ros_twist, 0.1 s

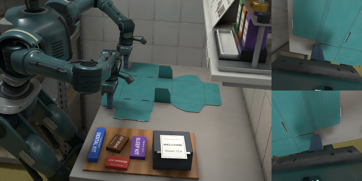R 336 -75 812, 0 -2 -100, -1 -100 2, 0. L 338 312 812, 0 0 -100, 0 -100 0, 0. Base. Camera 587 -1295 1555, -11 87 -48, 99 13 2

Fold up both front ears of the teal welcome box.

right_twist: {linear: {x: 0.004, y: 0.001, z: 0.000}, angular: {x: 0.01, y: 0.02, z: 0.01}}
right_gripper: {position: 0.000}
left_twist: {linear: {x: 0.000, y: 0.003, z: 0.060}, angular: {x: -0.48, y: 0.04, z: -0.04}}
left_gripper: {position: 0.000}
cmd_vel: {linear: {x: 0.000, y: 0.000}, angular: {z: 0.00}}
